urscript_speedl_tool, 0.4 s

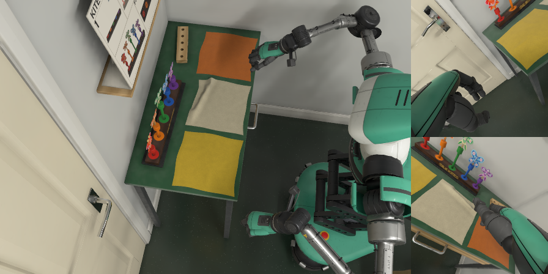R 209 1321 964, 0 100 0, -97 0 23, 0, tips 64 96 80, 23 81 105, 5 84 111, -13 78 106, -30 68 97. L 144 1360 343, 0 100 -1, 97 0 -23, 26, tips 15 -26 124, 24 -67 126, 7 -67 125, -10 -41 66, -21 -39 60. Base. Camera 2293, -2 89 45, 100 2 0

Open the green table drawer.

speedl(in_tool([0.038, -0.006, 0.124, -0.14, 0.00, -0.04]), a=5) # right
rq_move(255) # right
set_thumb([0.000, 0.000, 0.000]) # right
set_index([0.000, 0.000, 0.000]) # right
set_middle([0.000, 0.000, 0.000]) # right
set_ring([0.000, 0.000, 0.000]) # right
set_little([0.000, 0.008, 0.004]) # right
speedl(in_tool([0.000, 0.000, 0.000, 0.00, 0.00, 0.00]), a=5) # left
rq_move(185) # left
set_thumb([0.000, 0.000, 0.000]) # left
set_index([0.000, 0.000, 0.000]) # left
set_middle([0.000, 0.000, 0.000]) # left
set_ring([0.000, 0.000, 0.000]) # left
set_little([0.000, 0.000, 0.000]) # left
set_base([0.000, 0.000, 0.000])
